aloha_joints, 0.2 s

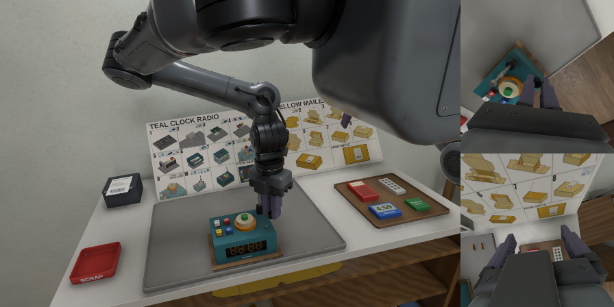R joints 8 -2 4 110 -3 -93 -1, 537 -260 214, 42 0 -91, 0 -100 0, 94. L joints 78 35 -119 128 -66 -29 -53, 261 155 124, 0 -1 -100, -79 -61 0, 17. Torso joints 680. Base. Camera -278 320 557, 90 -12 -42, -18 -98 -10
[1.361, 0.605, -2.079, 2.228, -1.146, -0.512, -0.926, 0.18, 0.136, -0.027, 0.065, 1.927, -0.049, -1.626, -0.020, 1.00, 0.680, 0.000, 0.000, 0.000]

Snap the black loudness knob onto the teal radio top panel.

[1.355, 0.645, -2.110, 2.249, -1.128, -0.541, -0.857, 0.00, 0.136, -0.025, 0.065, 1.928, -0.049, -1.627, -0.019, 1.00, 0.679, 0.000, 0.000, 0.000]
